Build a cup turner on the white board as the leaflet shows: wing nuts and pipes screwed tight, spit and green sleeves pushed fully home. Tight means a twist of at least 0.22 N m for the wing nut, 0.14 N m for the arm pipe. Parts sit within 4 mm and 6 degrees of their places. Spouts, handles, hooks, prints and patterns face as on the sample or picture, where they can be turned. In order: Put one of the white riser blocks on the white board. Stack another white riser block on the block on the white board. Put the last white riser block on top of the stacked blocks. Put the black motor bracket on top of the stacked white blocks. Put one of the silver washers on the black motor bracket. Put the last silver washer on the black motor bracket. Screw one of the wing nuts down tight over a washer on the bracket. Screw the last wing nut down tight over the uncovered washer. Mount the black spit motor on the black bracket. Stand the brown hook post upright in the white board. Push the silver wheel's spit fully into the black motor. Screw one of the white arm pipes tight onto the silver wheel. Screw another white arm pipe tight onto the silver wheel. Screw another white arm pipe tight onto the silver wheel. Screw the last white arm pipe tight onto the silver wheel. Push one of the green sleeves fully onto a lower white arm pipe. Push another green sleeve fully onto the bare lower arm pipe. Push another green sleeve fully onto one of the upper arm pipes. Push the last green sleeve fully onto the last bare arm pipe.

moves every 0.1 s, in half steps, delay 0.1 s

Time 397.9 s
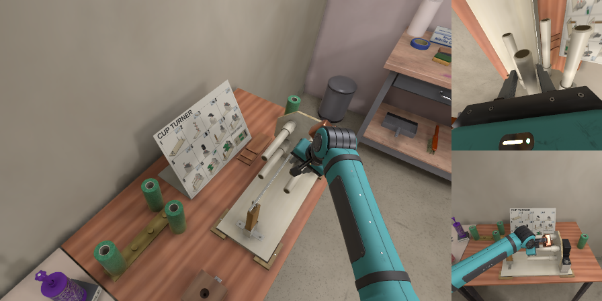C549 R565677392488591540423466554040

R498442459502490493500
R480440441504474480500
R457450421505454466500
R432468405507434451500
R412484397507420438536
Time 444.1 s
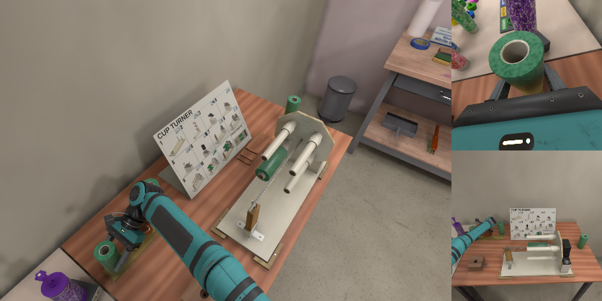C549 R416718328452557433419500559065

hold
R502498499500500500497
hold
R503496497500500500497
hold
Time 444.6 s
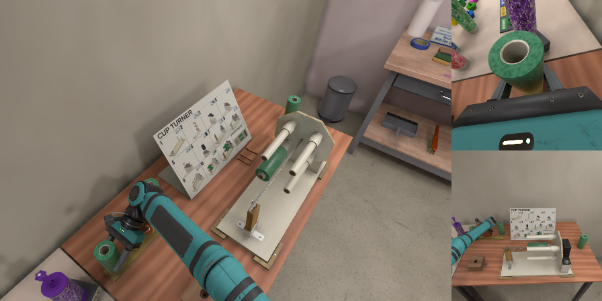C549 R416718328452557433419500559058

hold
R500496497500500500497
hold
hold
R502498499500500500497
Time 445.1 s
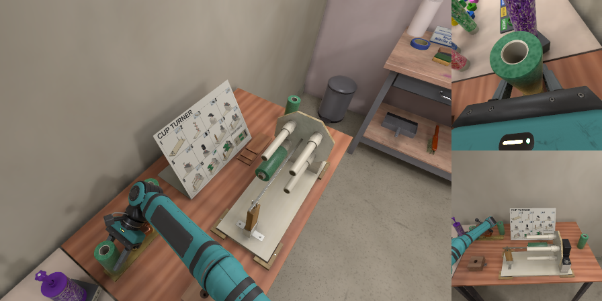C549 R416718328452557433419500559056

hold
hold
R502498499501500502496
R502496499501500502490
R500490497
R502486496500500500503
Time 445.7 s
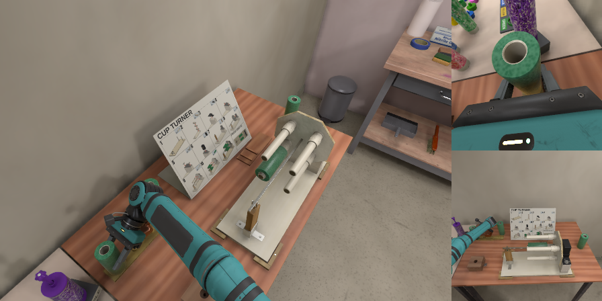C549 R416718328452557433419500559050

R500484497
R502500499
R502506499
hold
hold
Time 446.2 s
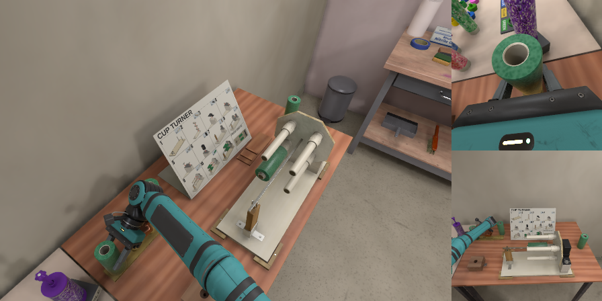C549 R416718328452557433419500559055

hold
R500486497
R502470496503500500500
R512446492504502502500
R528430486511506504500
R558430475521514508500
